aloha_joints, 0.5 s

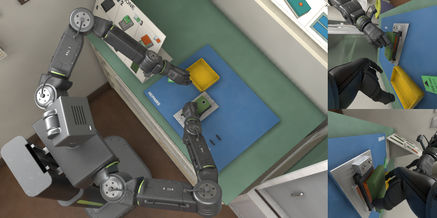R joints 109 50 -133 119 16 -16 23, 527 -119 60, 70 0 -71, 0 100 0, 33, tips 13 10 105, 14 74 105, 5 38 53, -8 35 47, -18 35 43. L joints 110 33 -121 108 -135 22 -173, 572 16 126, 71 0 -71, 1 100 0, 41, tips 13 -3 105, 13 -76 105, 5 -37 62, -8 -34 56, -18 -33 50. Torso joints 633. Base. Camera 157 -394 1448, 18 25 -95, 78 -62 -2
[1.919, 0.570, -2.109, 1.893, -2.360, 0.383, -3.013, 0.50, 0.013, -0.003, 0.105, 0.013, -0.076, 0.105, 0.005, -0.037, 0.062, -0.008, -0.034, 0.056, -0.018, -0.033, 0.050, 1.908, 0.867, -2.327, 2.081, 0.273, -0.282, 0.402, 0.41, 0.013, 0.010, 0.105, 0.014, 0.074, 0.105, 0.005, 0.038, 0.053, -0.008, 0.035, 0.047, -0.018, 0.035, 0.043, 0.633, 0.000, 0.000, 0.000]

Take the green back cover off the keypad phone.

[1.902, 0.490, -2.072, 1.913, -2.440, 0.467, -2.886, 0.50, 0.012, -0.003, 0.105, 0.013, -0.076, 0.105, 0.005, -0.037, 0.062, -0.008, -0.034, 0.056, -0.018, -0.033, 0.051, 2.046, 0.819, -2.483, 1.844, 0.369, 0.003, 0.376, 0.23, 0.014, 0.031, 0.101, 0.014, 0.049, 0.102, 0.005, 0.037, 0.053, -0.009, 0.036, 0.047, -0.018, 0.035, 0.043, 0.634, 0.000, 0.000, 0.000]
